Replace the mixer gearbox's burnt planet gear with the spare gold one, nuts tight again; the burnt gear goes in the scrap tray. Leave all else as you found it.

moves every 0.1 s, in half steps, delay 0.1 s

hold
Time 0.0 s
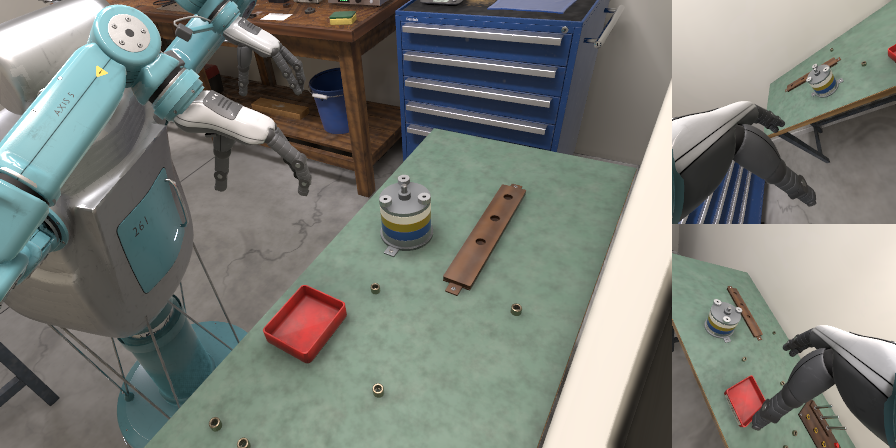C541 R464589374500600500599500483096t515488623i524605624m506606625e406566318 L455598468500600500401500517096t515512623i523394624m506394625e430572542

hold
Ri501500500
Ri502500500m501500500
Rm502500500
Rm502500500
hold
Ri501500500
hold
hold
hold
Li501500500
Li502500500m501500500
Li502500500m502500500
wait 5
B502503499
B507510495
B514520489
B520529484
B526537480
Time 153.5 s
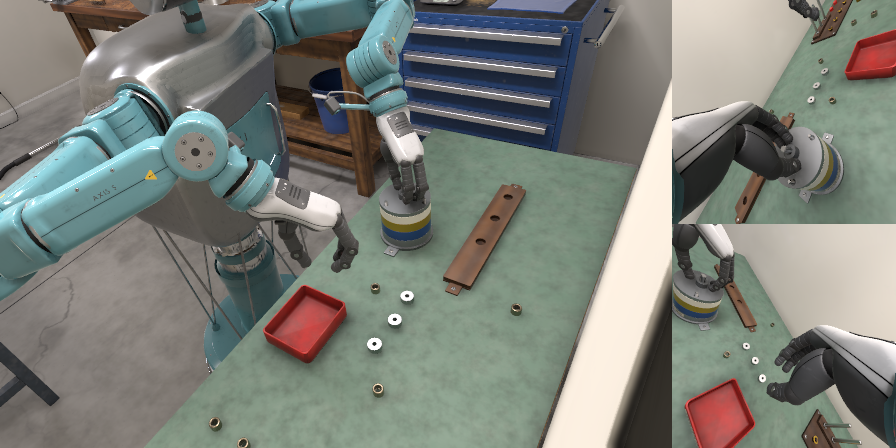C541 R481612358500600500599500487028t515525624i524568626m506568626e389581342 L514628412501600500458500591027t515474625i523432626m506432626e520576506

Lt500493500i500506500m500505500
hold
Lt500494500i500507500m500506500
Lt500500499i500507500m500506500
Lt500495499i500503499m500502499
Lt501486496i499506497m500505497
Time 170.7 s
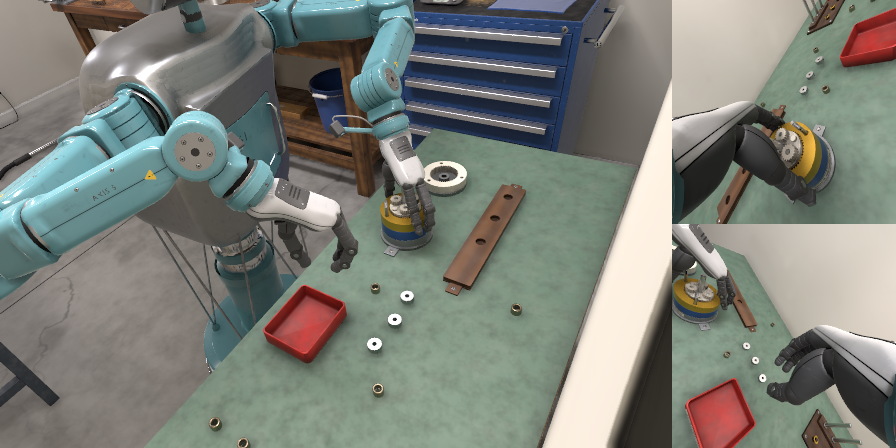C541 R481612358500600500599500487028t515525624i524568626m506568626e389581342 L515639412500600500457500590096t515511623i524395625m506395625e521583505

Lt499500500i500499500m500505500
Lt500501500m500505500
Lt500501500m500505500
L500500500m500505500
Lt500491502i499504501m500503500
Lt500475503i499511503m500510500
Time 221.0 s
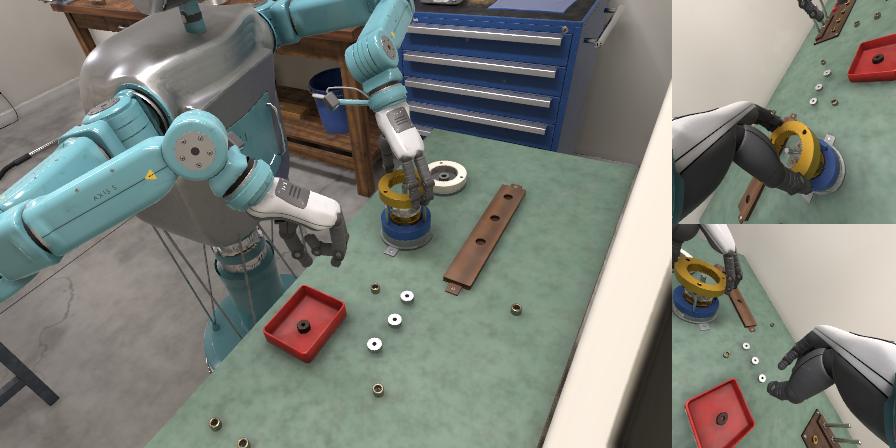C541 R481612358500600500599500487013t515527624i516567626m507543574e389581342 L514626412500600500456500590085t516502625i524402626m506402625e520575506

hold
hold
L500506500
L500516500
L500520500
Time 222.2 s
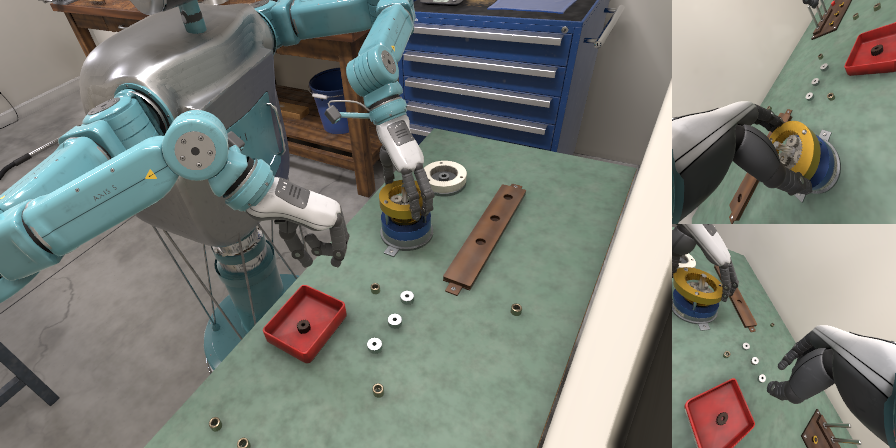C541 R481612358500600500599500487013t515527624i516567626m507543574e389581342 L514632412500600500456500590085t515502625i524402626m506402625e520578506

L500516500
L500518500
L500514500
hold
hold
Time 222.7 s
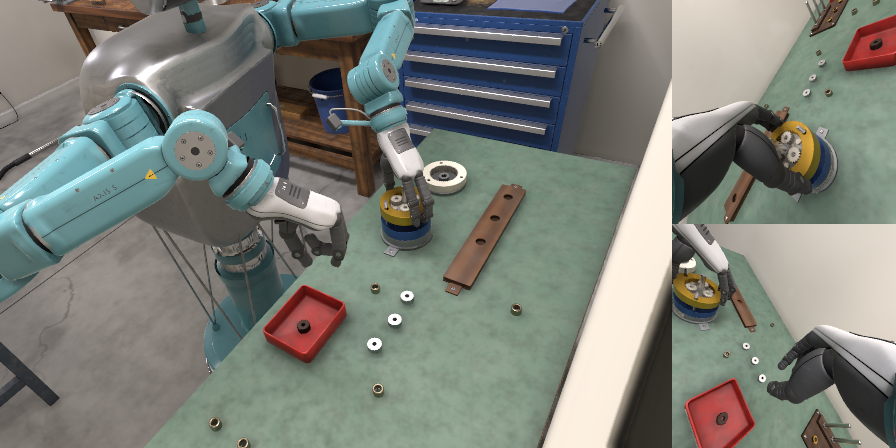C541 R481612358500600500599500487013t515527624i516567626m507543574e389581342 L514636412500600500456500590085t515502625i524402626m506402625e520580505

hold
L500504500
L500512500
L500516500e500506497
L500514500e500502497
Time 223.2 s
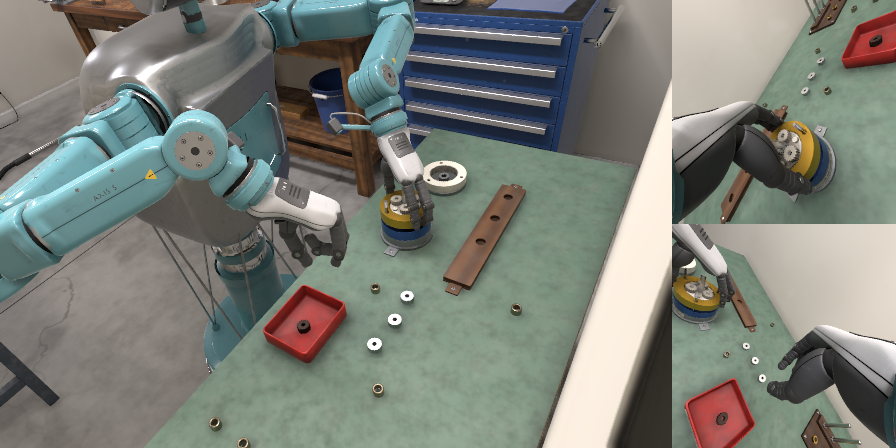C541 R481612358500600500599500487013t515527624i516567626m507543574e389581342 L514638412500600500456500590085t515502625i524402626m506402625e520582505

L500508500e500502500
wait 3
L500502500t501480501i499510501m500511500
L500500500t501500500i500501500m500501500
Lt500501500i500499500m500499500
L500498500t500501500i500498500m500498500
Lt500501500i500498500m500498500
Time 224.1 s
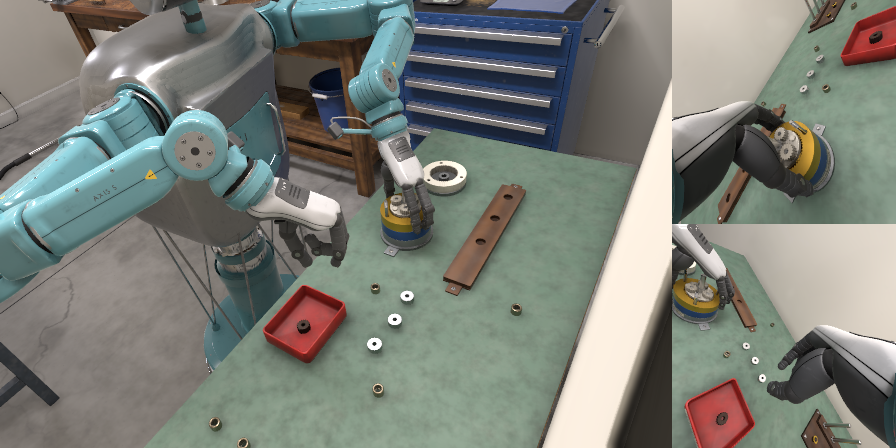C541 R481612358500600500599500487013t515527624i516567626m507543574e389581342 L514640412501600500456500590089t516505624i525401625m506401625e520582505

Lt500501500i500498500m500497500
Lt500507499i500496499m500495500
Li499496499m500495500
hold
hold
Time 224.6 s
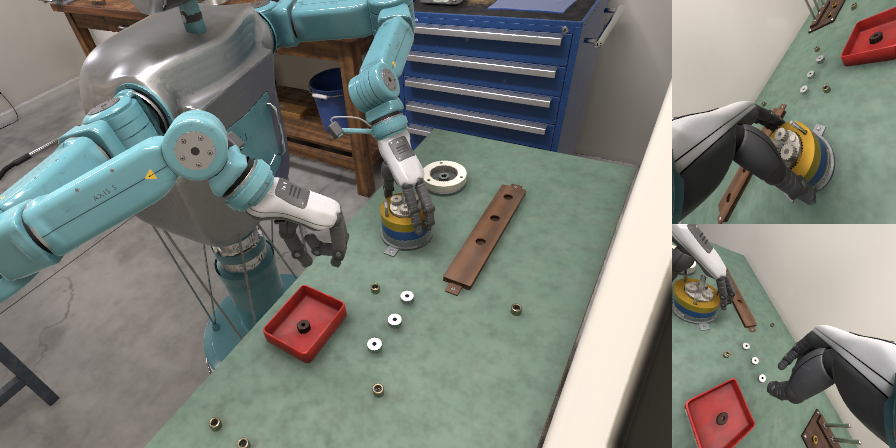C541 R481612358500600500599500487013t515527624i516567626m507543574e389581342 L514639412500600500456500590096t515512623i524394624m506394625e520582505

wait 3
L499484501
L499468501
L500454500
L501448501
L501446501e498468506
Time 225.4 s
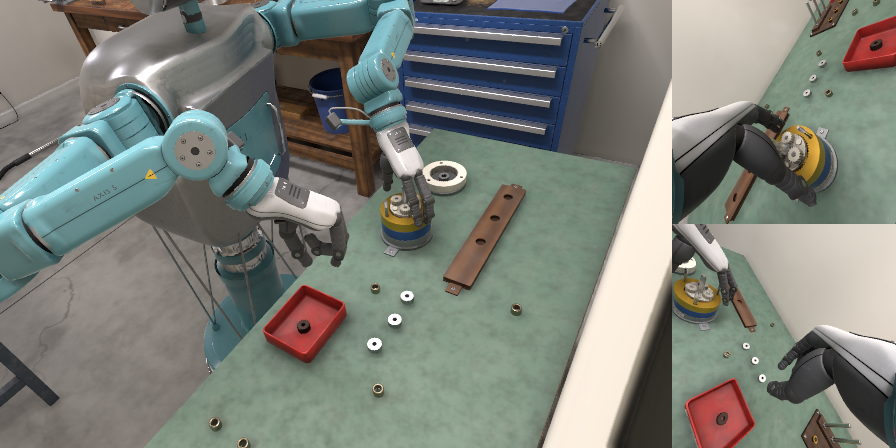C541 R481612358500600500599500487013t515527624i516567626m507543574e389581342 L514634412500600500456500590096t515512623i524394624m506394625e520579506

L503444505e496464504
L514444520e501470523
L528450541500498500500e507476544
L548470567e513488570
L560492586500498500500e514502590
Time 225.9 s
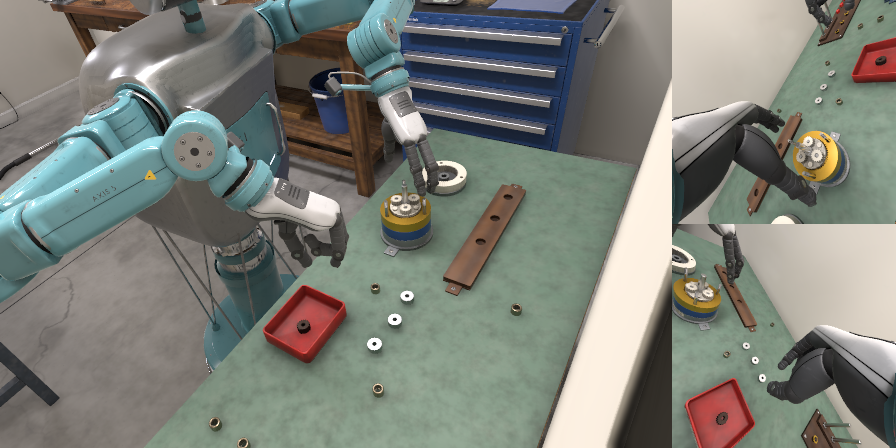C541 R481612358500600500599500487013t515527624i516567626m507543574e389581342 L517620417501600500455500589096t515512623i524394624m506394625e521571511

L565512595e511516598
L564528594501498501500e506522596
L556552585501498501500
L550570571
L536578550500498500500
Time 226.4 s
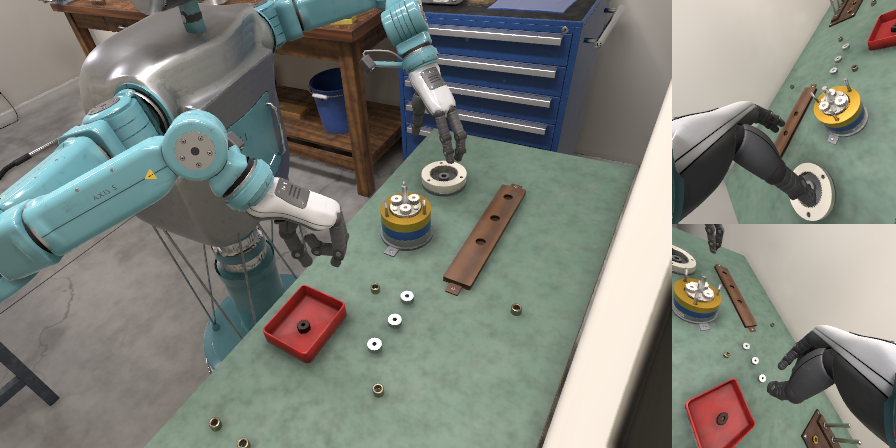C541 R481612358500600500599500487013t515527624i516567626m507543574e389581342 L533624440500600500454500589096t515512623i524394624m506394625e523576535

L520576529
L508562512
L503542505
L501520501
hold
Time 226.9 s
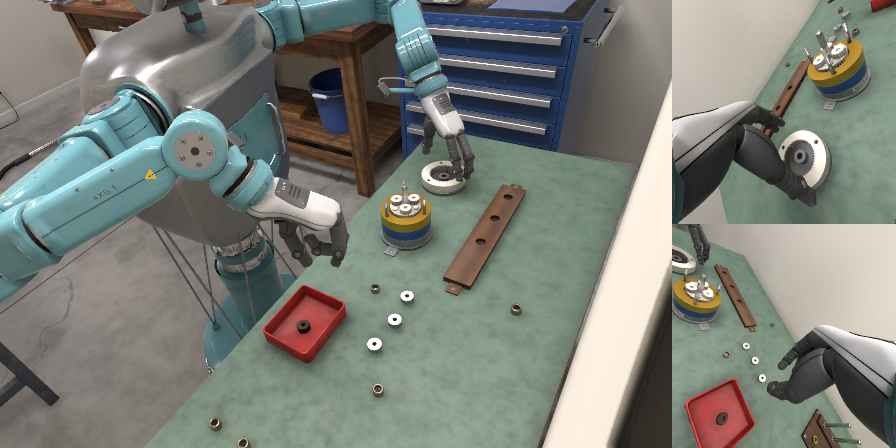C541 R481612358500600500599500487013t515527624i516567626m507543574e389581342 L538641448500600500453500588096t515512623i524394624m506394625e522585542

hold
hold
hold
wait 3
L499516501e500500500
L499532501500502500500
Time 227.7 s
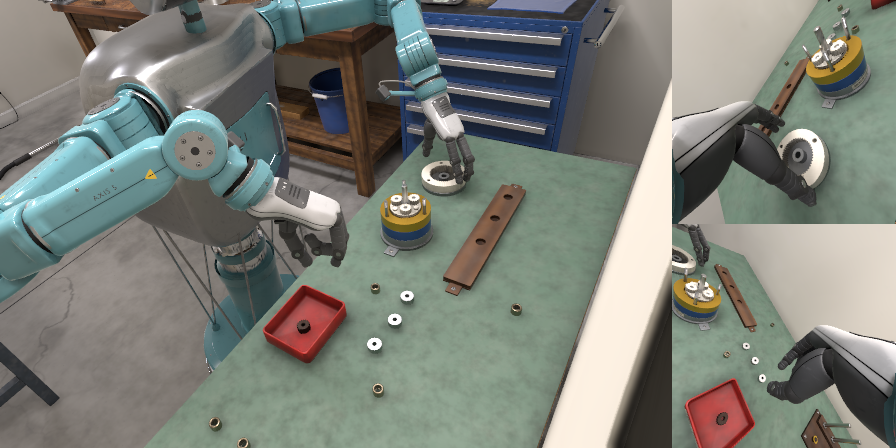C541 R481612358500600500599500487013t515527624i516567626m507543574e389581342 L538642448500600500453500588096t515512623i524394624m506394625e522586542

L499532501
L499522501
L499514501
L500508500
hold
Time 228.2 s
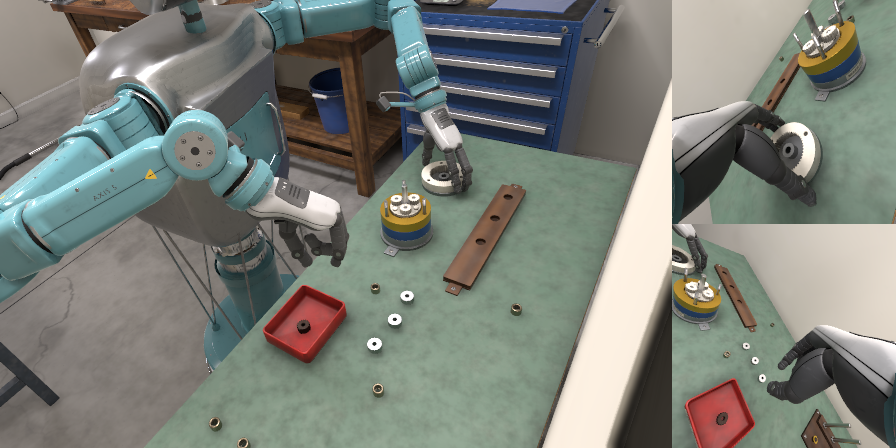C541 R481612358500600500599500487013t515527624i516567626m507543574e389581342 L538648448500600500454500589096t515512623i524394624m506394625e522588542

hold
Lt500497501i500507501m500503500
Lt500495501i500509501m500505500
Li500507501
Lt500495501i500506500m500505500
Lt499495500i500501500m500505500
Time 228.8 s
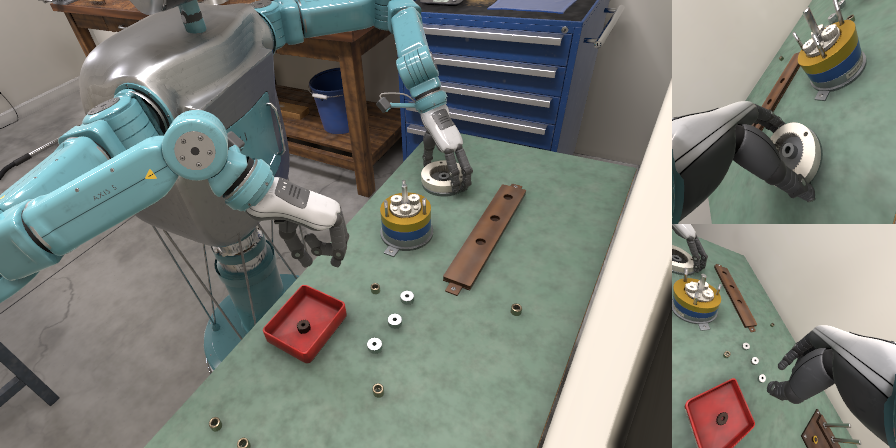C541 R481612358500600500599500487013t515527624i516567626m507543574e389581342 L538648448500600500454500589093t516508624i524402625m506398625e522588542

Lt500499500m500505500
Lm500505500
Lt500493501i500505501m500502500
Lt500482502i500509501m500505500
Lt500473502i499513501m500510500
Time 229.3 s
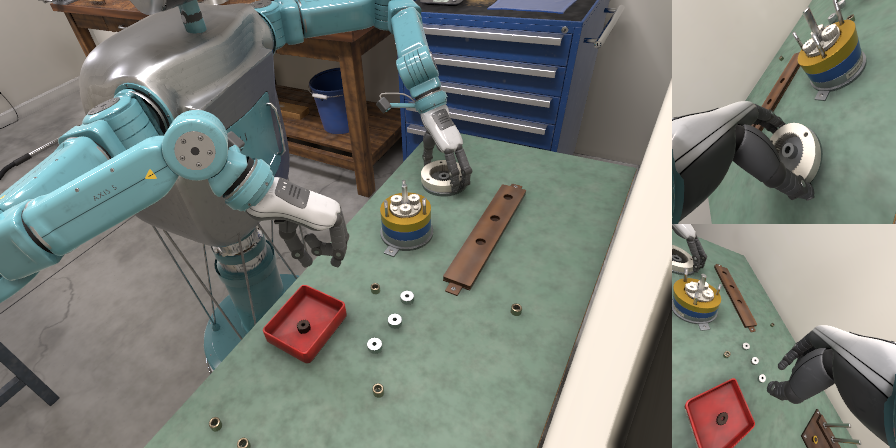C541 R481612358500600500599500487013t515527624i516567626m507543574e389581342 L538648448500600500454500589088t515506624i524404625m506403625e522588542

Lt501473502i499514501m500512500
Lt501473501i499515501m500513500
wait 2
L500482500
L499460499
L495434493
L489416485
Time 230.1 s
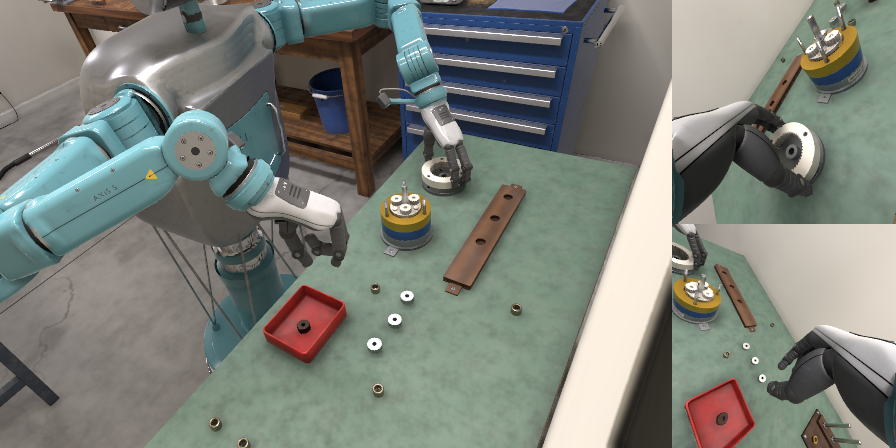C541 R481612358500600500599500487013t515527624i516567626m507543574e389581342 L538645448500600500454500589085t515504624i524404625m506403625e522587542

L477406466e502450467
L464406444501502501500e502444446
L452422425e501452426
L441444413500504500500e498464412
L435468405e493474403
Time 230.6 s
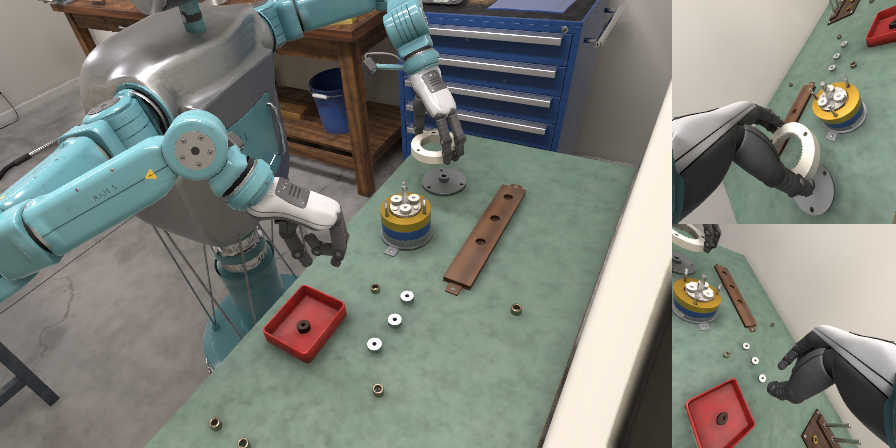C541 R481612358500600500599500487013t515527624i516567626m507543574e389581342 L531622437500600500455500589085t515504624i524404625m506403625e523575532

L436484403499502499500e487482400
L444506415500502500500e485496412
L456520435e486506431
L474530460e492514458
L489530482497502500500e499516486
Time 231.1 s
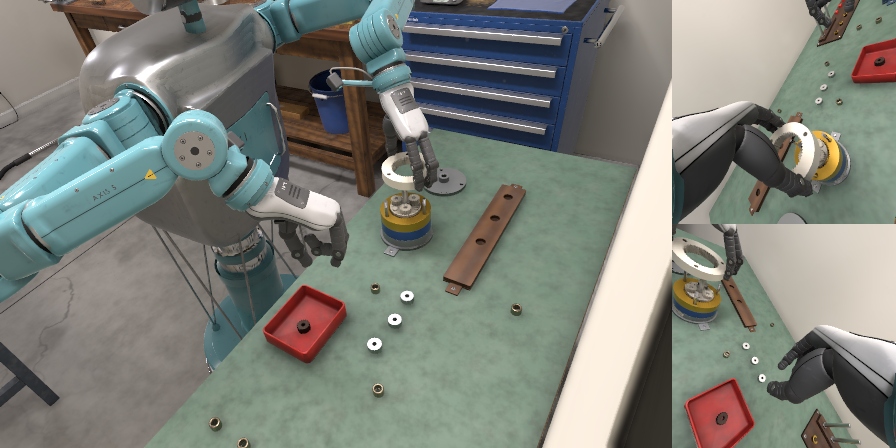C541 R481612358500600500599500487013t515527624i516567626m507543574e389581342 L516620414500600501457499590085t515504624i524404625m506403625e520571508

L497520495
hold
hold
hold
hold
hold
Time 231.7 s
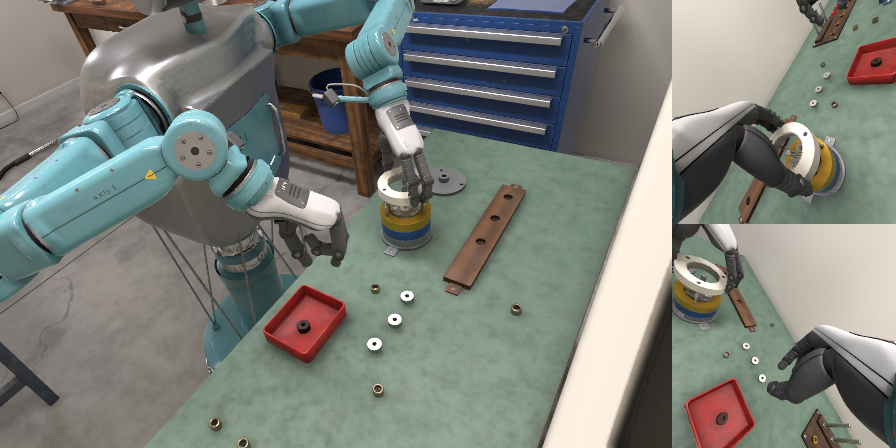C541 R481612358500600500599500487013t515527624i516567626m507543574e389581342 L514624412500600500457500590085t515504624i524404625m506403625e520574506

Lt502474501i498515501
hold
hold
L500512503501498499500
L499520501501494499500
L500516500
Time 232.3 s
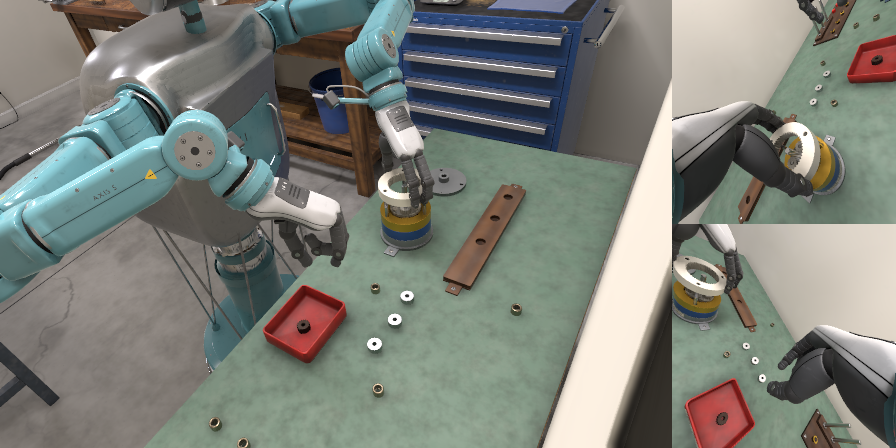C541 R481612358500600500599500487013t515527624i516567626m507543574e389581342 L514626412500600500456500590085t516504624i524404625m506403625e520574506

L500506500
hold
R500500500
hold
L501496501
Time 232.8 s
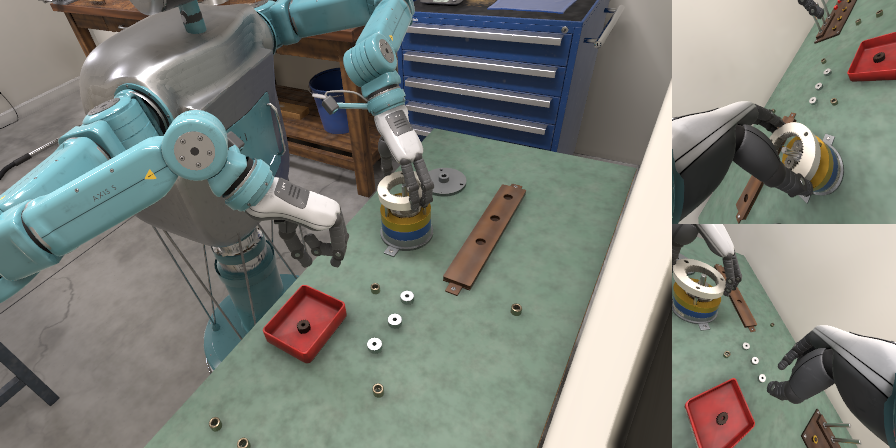C541 R481612358500600500599500487013t515527624i516567626m507543574e389581342 L514627412501600500455500589085t516504624i524404625m506403625e520575505

L501486501
L500482500
hold
hold
L500498500
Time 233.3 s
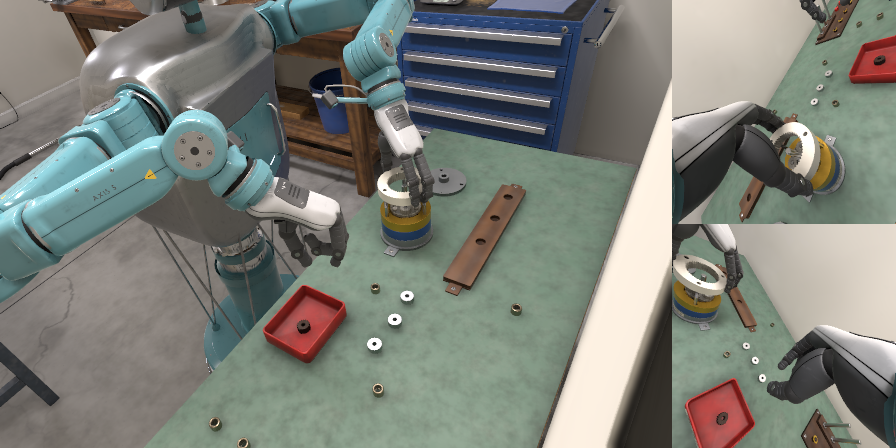C541 R481612358500600500599500487013t515527624i516567626m507543574e389581342 L514625412500600500455500589085t516504624i524404625m506403625e520574505

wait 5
Lt500474501
hold
hold
L501512499500502500500
L501522499
L501518499499502501500
L500506500
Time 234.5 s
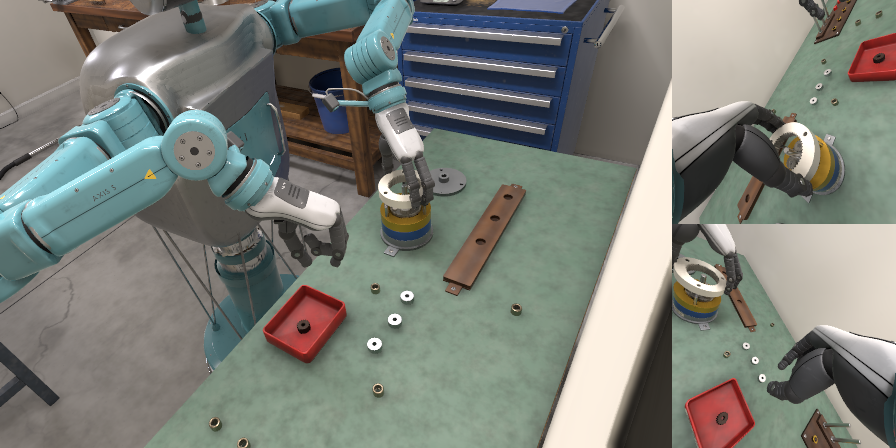C541 R481612358500600500599500487013t515527624i516567626m507543574e389581342 L514627412500600500456500590085t515504624i524404625m506403625e520575505

hold
hold
hold
L500510500
L500520500
L500522500
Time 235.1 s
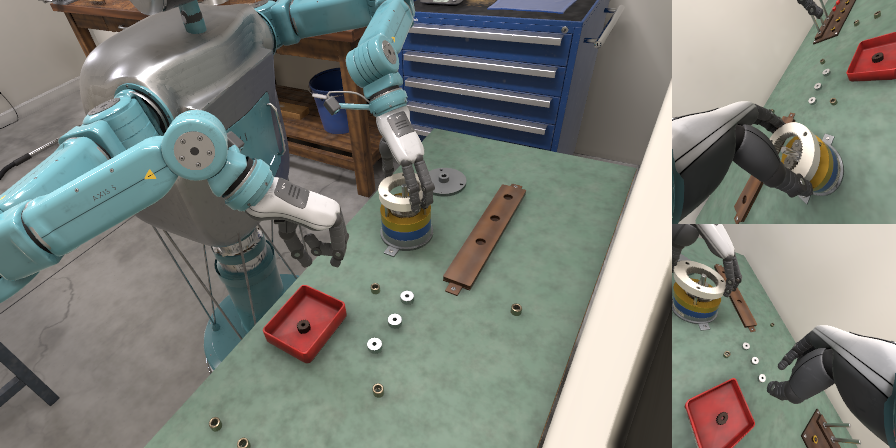C541 R481612358500600500599500487013t515527624i516567626m507543574e389581342 L514628412500600500456500590085t515504624i524404625m506403625e520576506

L500518500
L500512500
hold
hold
hold
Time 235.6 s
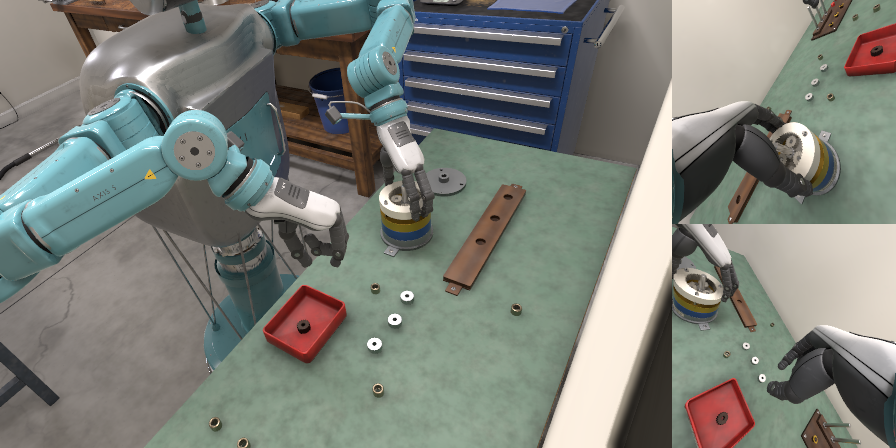C541 R481612358500600500599500487013t515527624i516567626m507543574e389581342 L514632412500600500456500590085t515504624i524404625m506403625e520578505

L500506500
L501514499
L500518500
L501514501
hold
L500504500
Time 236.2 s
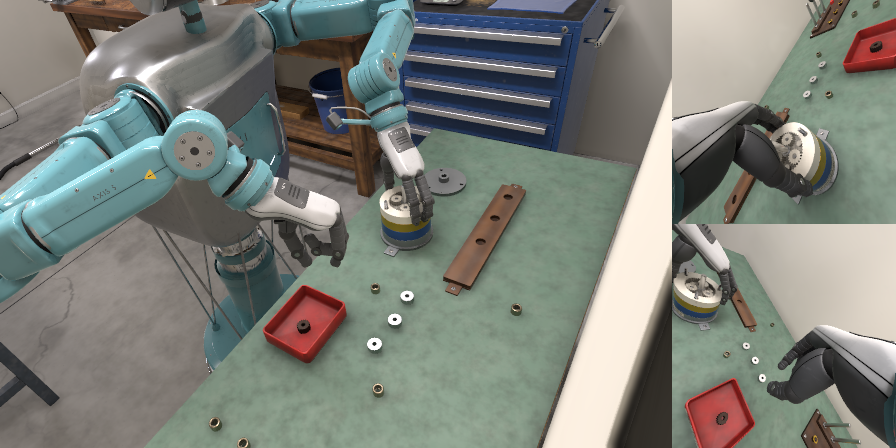C541 R481612358500600500599500487013t515527624i516567626m507543574e389581342 L514635412500600500456500590085t515504624i524404625m506403625e520580505

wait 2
Lt500487501i499508501m501507500
L501502501t501500500i500501500m500501500
L501500501t500501500i500499500m500499500
Lt500501500i500498500m500498500
L500498500t500501500i500498500m500498500
Lt500502500i500498500m500497500
Lt500506499i499495500m500493500
Lt500505499
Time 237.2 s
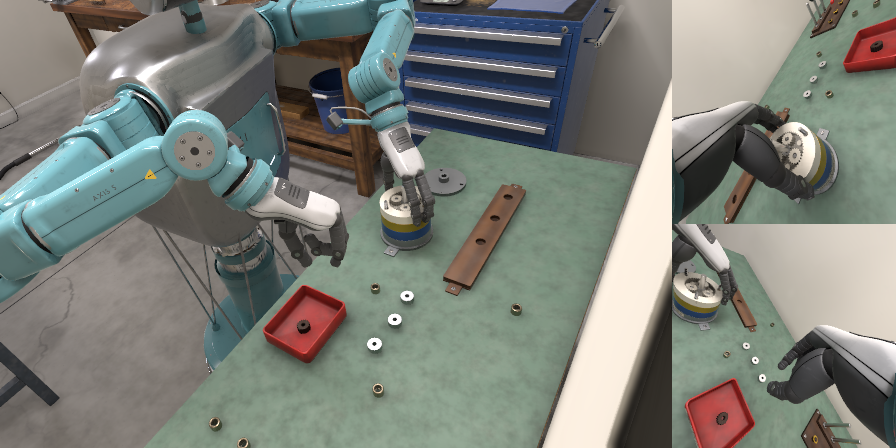C541 R481612358500600500599500487013t515527624i516567626m507543574e389581342 L514635412500600500456500590092t516508624i524400625m506400625e520580505

Li500496499
L500496500
L500482500e497480497
L500466500t500492501i500502500m500503500e497474500
L500452500t500486502i500507500m500509500
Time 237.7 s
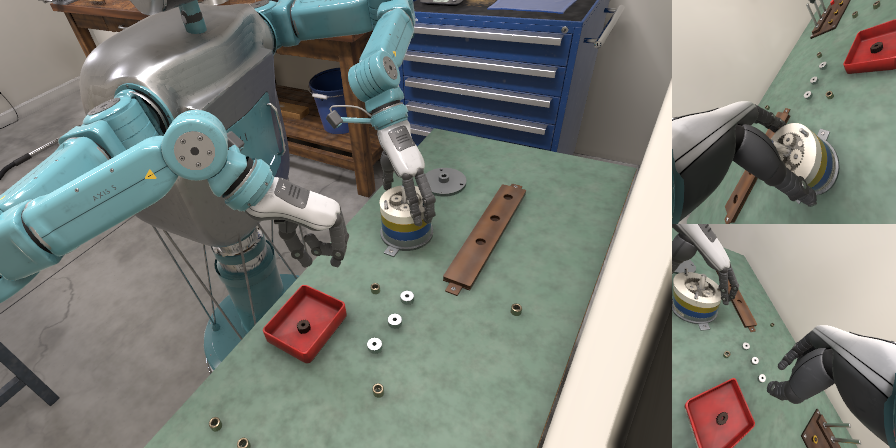C541 R481612358500600500599500487013t515527624i516567626m507543574e389581342 L514633412500600500456500590096t516513623i524397625m506394625e520579505

L503446505t500484501i500509500m500512500
L514442518t499487500i500507499m500512500
L525448538t499489500i500508499m500512500
L544466565500498500500t500488500i500510500m500512500
L559490587t500487500i500511500m500512500e514496590
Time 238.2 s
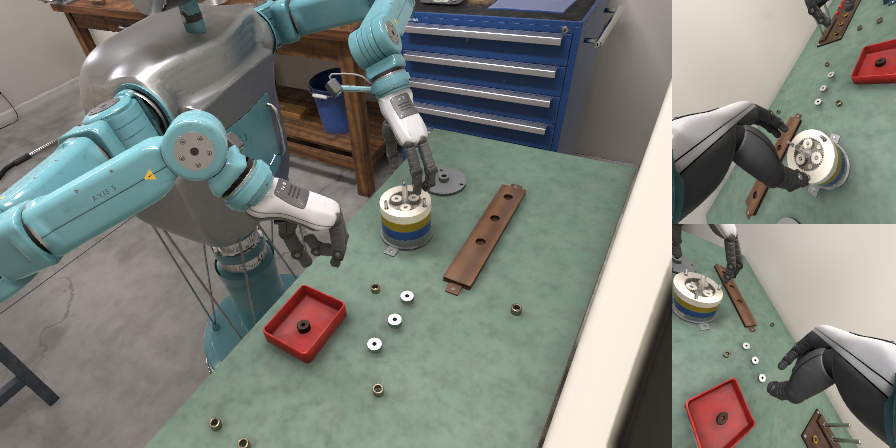C541 R481612358500600500599500487013t515527624i516567626m507543574e389581342 L517620416500600500456500590067t515492624i523410626m506410625e521572510

L567510597500496500500t500489500i500511500m500512500
L567528597t500491500i500511500m500512500
L560552589501498501500t500493500i500512500m500511500
L551572575501498501500t500496499i500503499m500503499
L534582549t500500499i500502500m500502500e497538548
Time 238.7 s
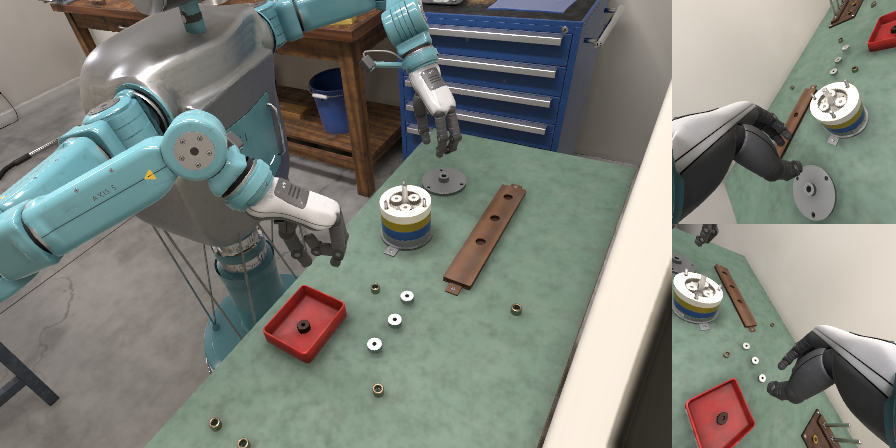C541 R481612358500600500599500487013t515527624i516567626m507543574e389581342 L533624440500600499454501589033t515477625i523428626m506429625e523576535

L520580529501498499500t500499500i500503500m500502500
L508562512t501490498i500508499m500506499
L502540504t500500501i500502500m500501500
L501518501t500497500i500502500m500502500
L500506500t500504501i500498501m500498501
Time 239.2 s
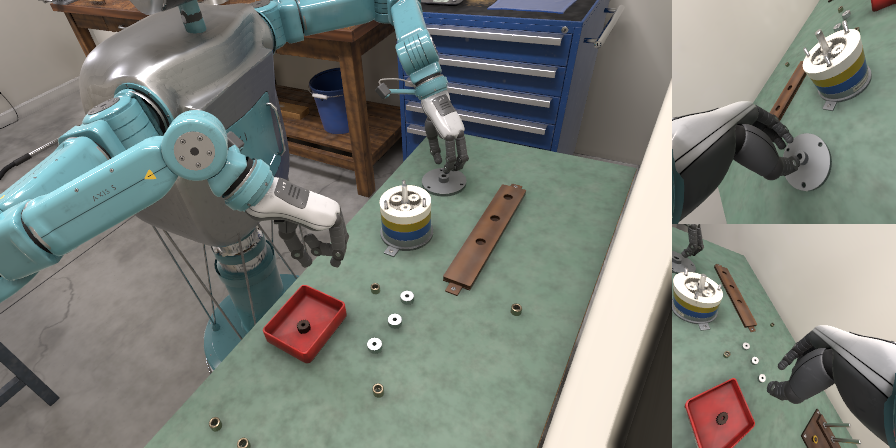C541 R481612358500600500599500487013t515527624i516567626m507543574e389581342 L538641447500600500453500588021t516470623i523435625m506434625e523585541

Lt500502500
Lm500499500
hold
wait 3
L500514500
L499528501500498500500
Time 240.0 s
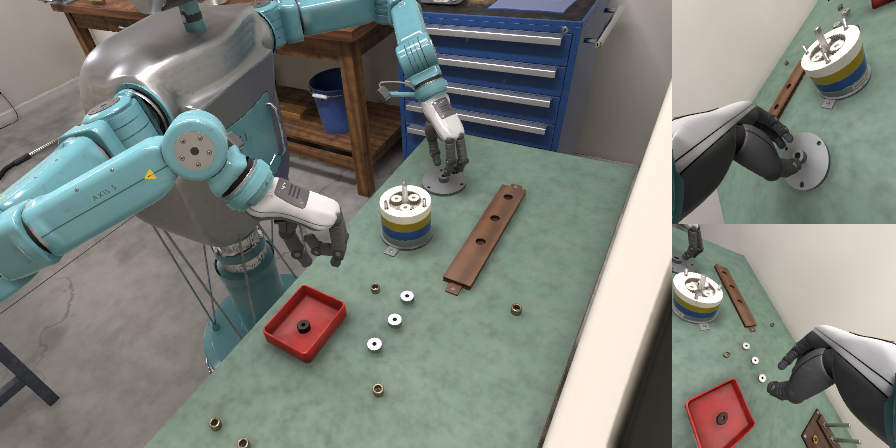C541 R481612358500600500599500487013t515527624i516567626m507543574e389581342 L538642447500600500453500588026t515474624i523433626m506432625e523585541

L499528501
L500520500
L500512500
L500506500
L500502500
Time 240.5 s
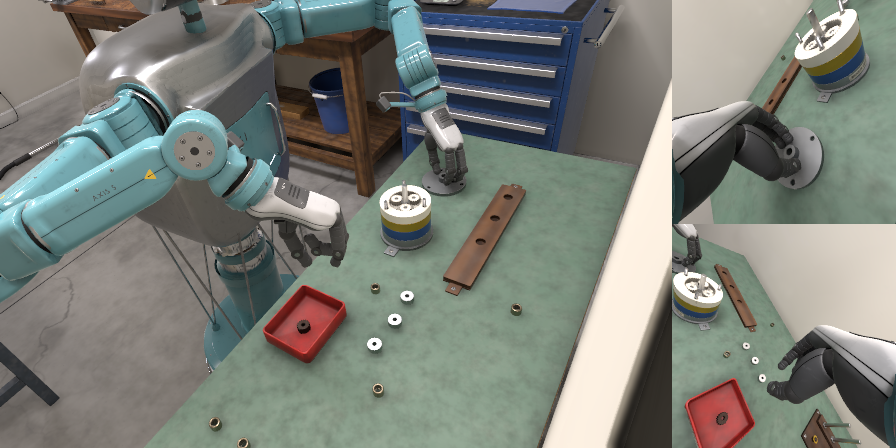C541 R481612358500600500599500487013t515527624i516567626m507543574e389581342 L538648447500600500452500588026t515474624i523433626m506432625e523588541

hold
Lt500495500i500507499m500505500
hold
Li500506500m500505500
Lt500496500i500502500m500505500
Lt500501500i500499500m500502500
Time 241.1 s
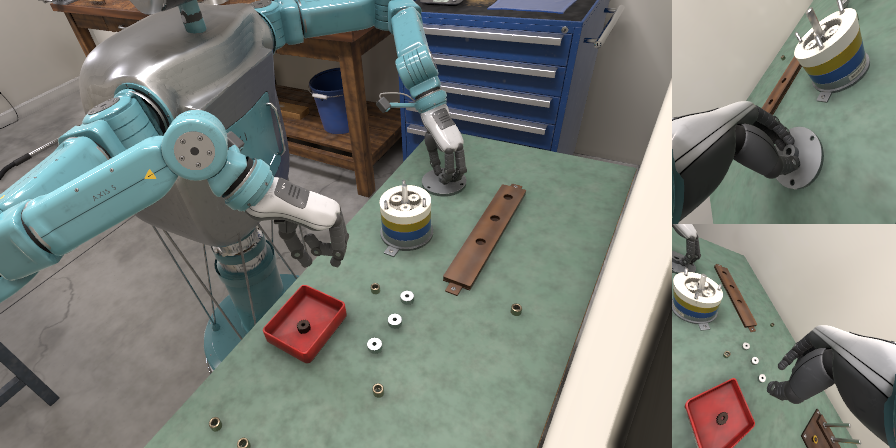C541 R481612358500600500599500487013t515527624i516567626m507543574e389581342 L538648447500600500452500588017t515470624i524438626m506437625e523588541

Lt501493498i499504498m500503498
Lt501485495i499508497m500506496
Lt501485495m500506497
Lm500506498
hold
Lt501487496m499507497
hold
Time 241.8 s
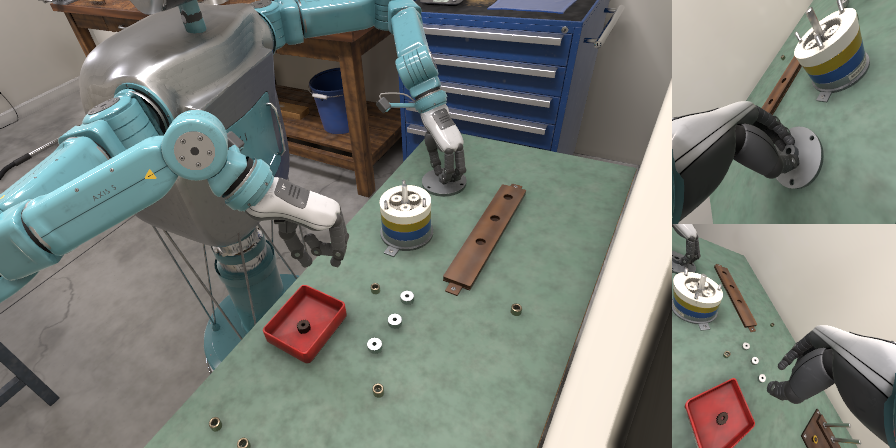C541 R481612358500600500599500487013t515527624i516567626m507543574e389581342 L538648447500600500452500588014t516468624i524440625m507438625e523588541

hold
L500482500t501486496i498507498
L499462499
L497438495e500464500
L491420486e501454490
L480408469500502500500t501484495i499509497m500508497e501450474
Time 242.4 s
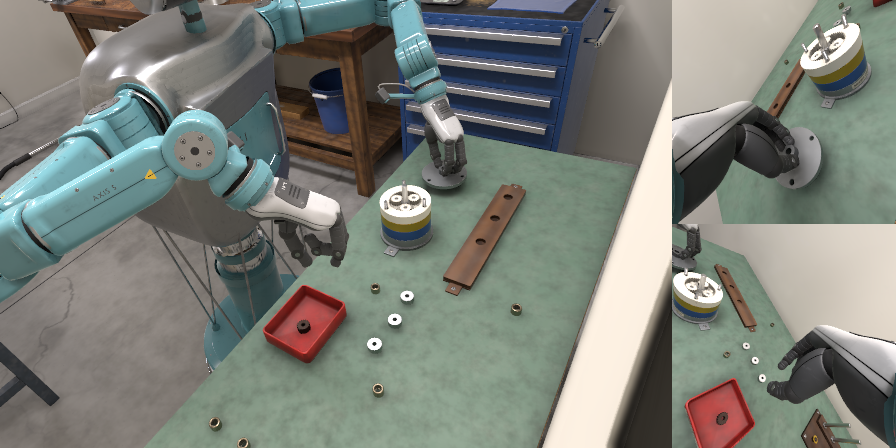C541 R481612358500600500599500487013t515527624i516567626m507543574e389581342 L538641447500600500452500588014t516468624i523439625m506438625e523585541

L466408451t501482494i499510497m500509497e502452456
L455422433500504500500t501481493m500510496e500454436
L446438420t501480493i498511497
L440458411500504500500
L438472410500504500500t502480493
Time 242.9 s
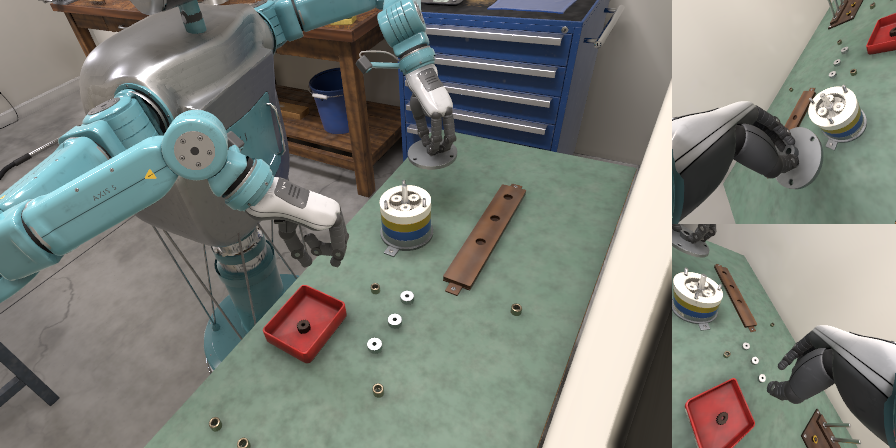C541 R481612358500600500599500487013t515527624i516567626m507543574e389581342 L529620433500600500454500589013t515468624i524440625m506439625e523573528

L444484418500504500500
L455492430e483488429
L467502452499502501500e487494451
L480510471
L492510488499502499500
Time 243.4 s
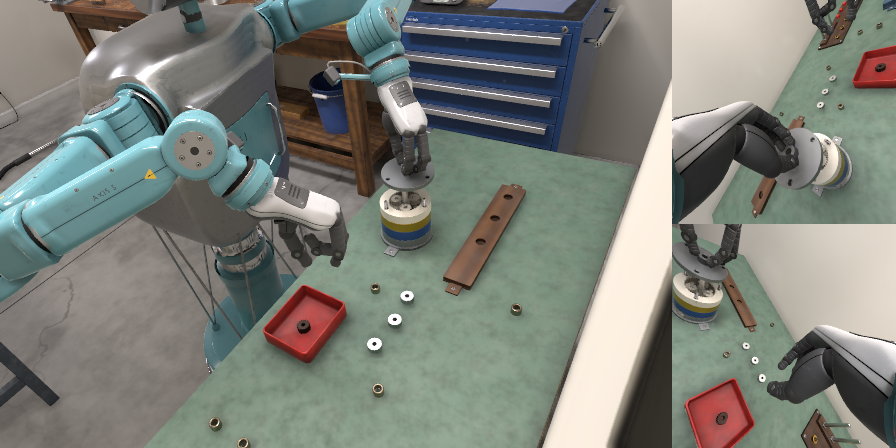C541 R481612358500600500599500487013t515527624i516567626m507543574e389581342 L515616414500600500457500590013t515468624i524440626m506439625e519569508

hold
hold
hold
hold
hold
hold
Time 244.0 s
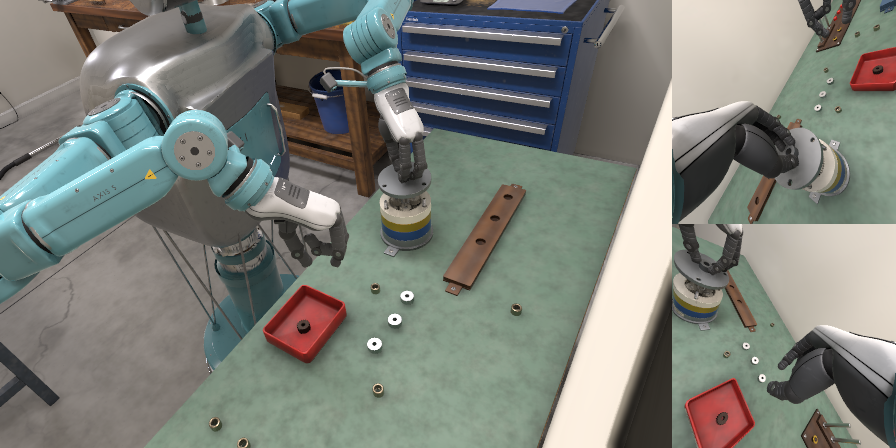C541 R481612358500600500599500487013t515527624i516567626m507543574e389581342 L514617412500600500457500590013t515468624i524440626m506439625e519570506

hold
L501502501496492504500
L500508503492486506500
L500512503
L499514501
L500510500
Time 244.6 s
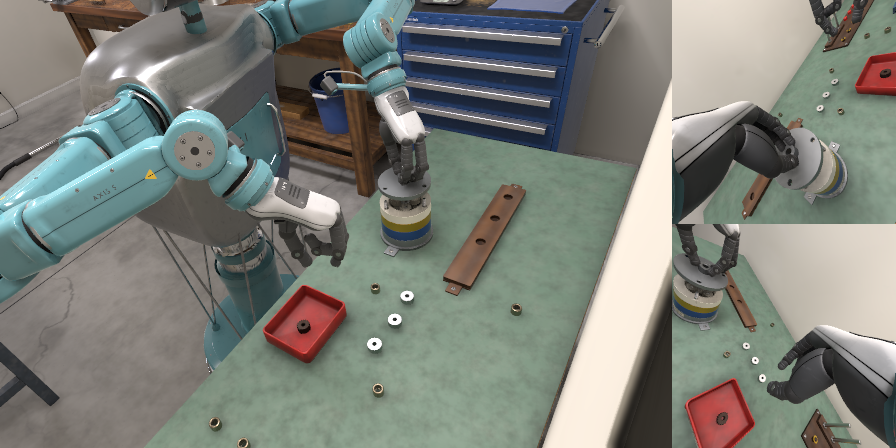C541 R481612358500600500599500487013t515527624i516567626m507543574e389581342 L514619412498600496452502588013t515468624i524440626m506439625e520572507

hold
hold
hold
L499508499
L499518499
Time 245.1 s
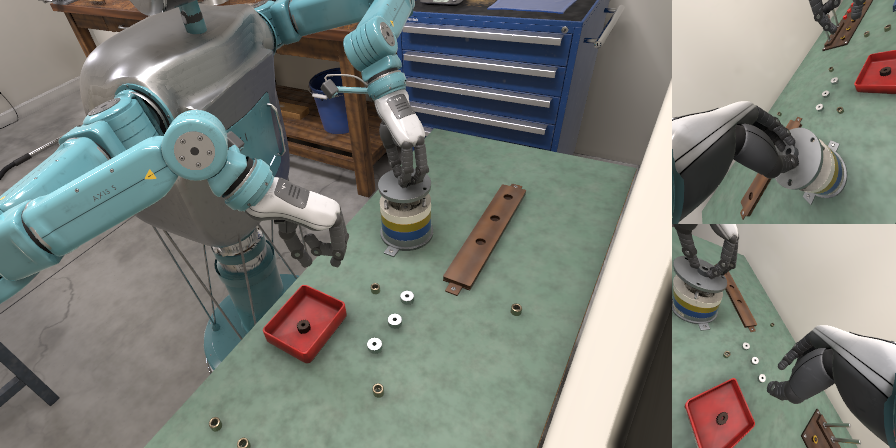C541 R481612358500600500599500487013t515527624i516567626m507543574e389581342 L514620412498600496452502588013t515468624i524440626m506439625e520572507

L500522500
L500516500
L500508500
hold
L500500500
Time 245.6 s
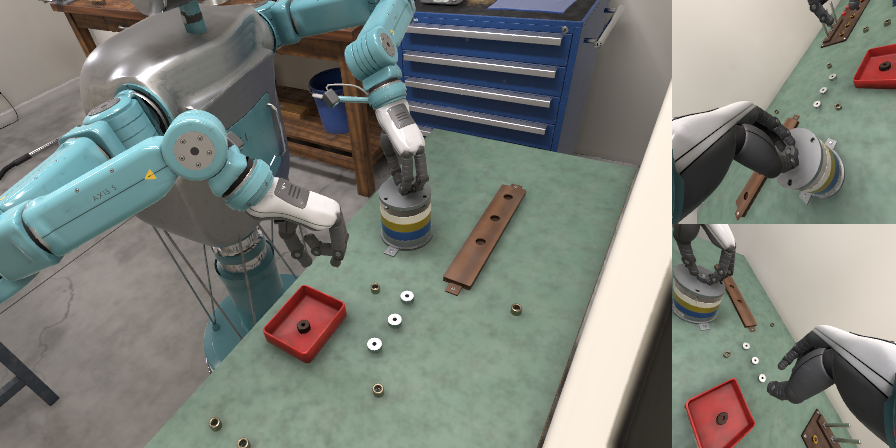C541 R481612358500600500599500487013t515527624i516567626m507543574e389581342 L514625412498600496452502588013t515468624i524441626m506439625e520575507

hold
Lt504480493i498511496
L500504500
L500512500
L500518500
L500518500500498500500
L500512500
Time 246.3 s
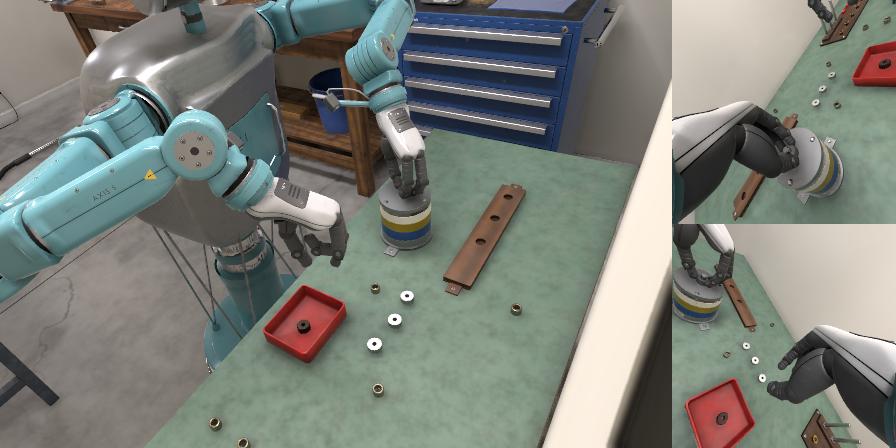C541 R481612358500600500599500487013t515527624i516567626m507543574e389581342 L514627412498600496452502588013t515468624i524441625m506439625e521576507

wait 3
Lt501490497i499505498m500505498
L500500500t500499500i500500501m500501500
Lt500501500i500499500m500499500
L500498500t500501500i500499500m500498500
Lt500502499i500498499
Lt500502500i500497500m500497500
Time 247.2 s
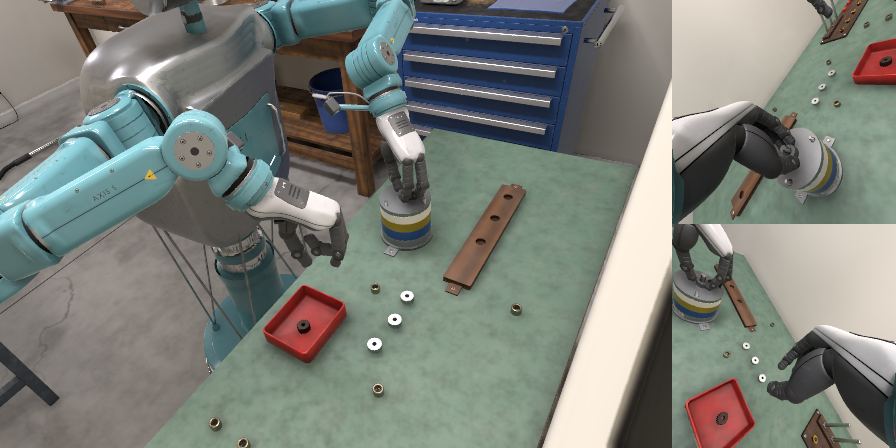C541 R481612358500600500599500487013t515527624i516567626m507543574e389581342 L514628412498600496451502587018t515471624i524439626m506437625e521577507

Lt500506500i500491500m500494500
Lt500504501i499493500m500495500
hold
Rt500499500i499501500m500500501
Rt499491502i500511502m499501512
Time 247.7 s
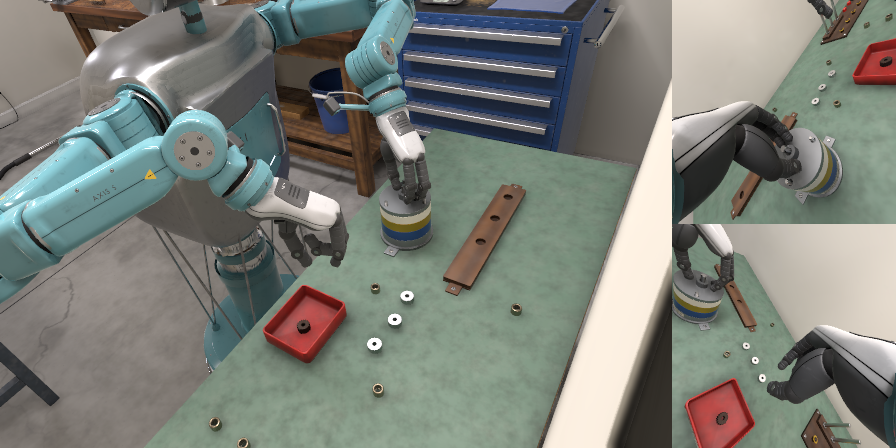C541 R481612358500600500599500487013t515527624i516567626m507543574e389581342 L514628412498600496451502587029t515476625i524431626m506431625e521577507

Rt499477502i502523501m498513533
Rt500467499i505531499m498539546
Rt501470497i505525497m498557536
Ri506516497m502543517
Rt500492498m502527502
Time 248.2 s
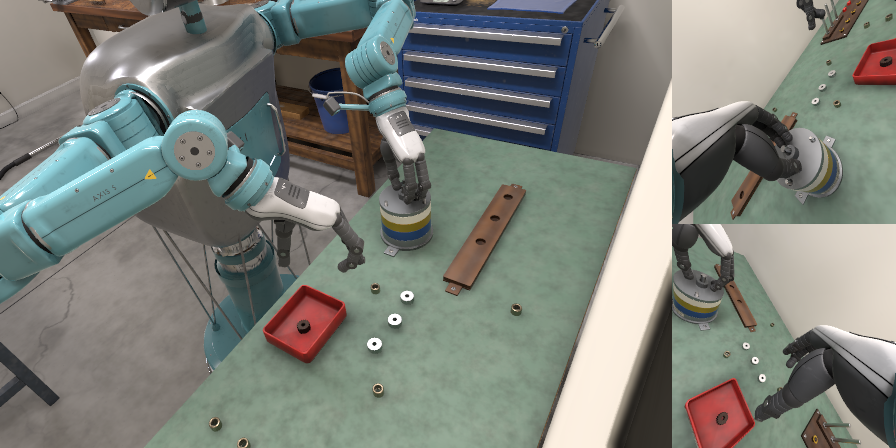C541 R481612358500600500599500487088t515492624i520601626m504589626e389581342 L514628412498600496451502587030t515476625i523430626m506431625e521577507

hold
Rm501506499
Rt500503501i501496501m500497500 L500496500
Rt500508502i501491501m500490500 L500482500504500498500
Rt500511501i500489500m500488500 L499464501508500497500e491466489
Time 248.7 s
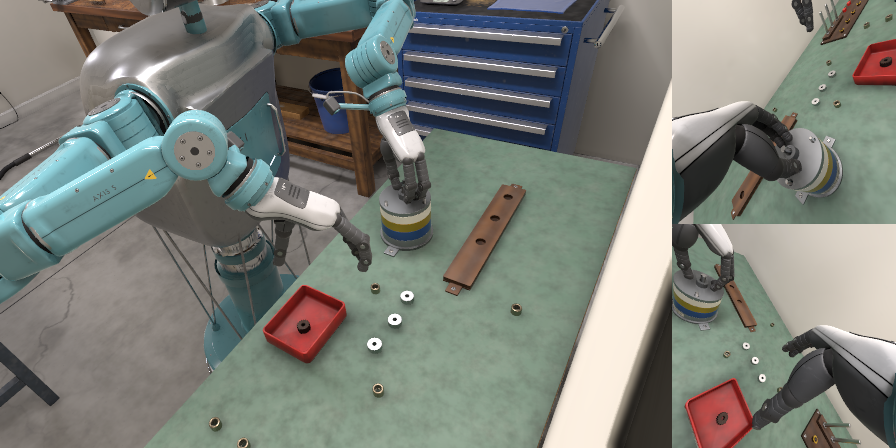C541 R481612358500600500599500487096t515489624i524601626m506603626e389581342 L514627412498600496451502587030t515476625i523430626m506431625e521577507

Rt500512501m500489500 L501448508507500495500e491458498
Rt500510500i500492499m500488500 L507442525503496497500e497460519
Rt500510500i500489500m500488500 L518450558500490500500
Rt500510500i500488500m500488500 L526460588500486500500
Rt500509500i500488500m500488500 L530472607501484501500
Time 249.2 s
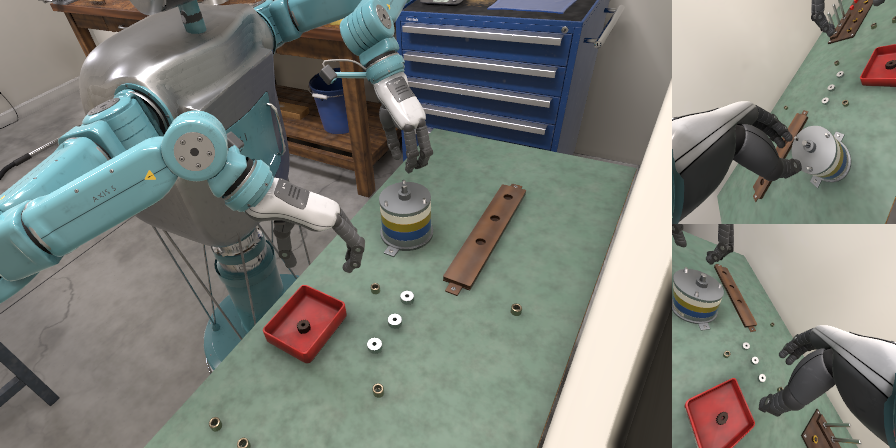C541 R481612358500600500599500487062t515507625i524584626m506583626e389581342 L517615421500600500447500585030t515476625i523430626m506431625e520568511

R503500500t500509500i500488500m500488500 L532484614501482501500e505492606
R514508491500502500500t500509500i500495500m500495500 L534494618500482500500e498500613
R529518483500504500500t500509500i500495500m500496500 L534500618500482500500e490502614
R544536472500506500500t500500499m500497499 L534502618501482501500
R552556469500508500500t500504499i500494499m500495499 L532500617501482501500
